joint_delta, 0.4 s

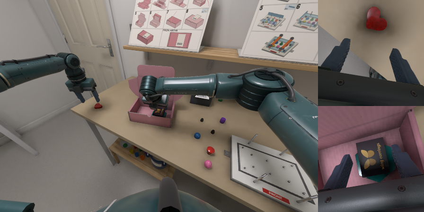R joints 98 2 -101 81 -114 82 -86, 554 36 64, 54 -13 -83, -21 -98 1, 68. L joints 106 51 -111 66 101 -83 20, 565 415 80, 8 1 -100, 13 -99 0, 69. Torso joints 252. Base. Camera 115 6 412, 78 5 -62, 7 -100 0

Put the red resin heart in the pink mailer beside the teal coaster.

R551596541596562535458493 L400427517365506561453482
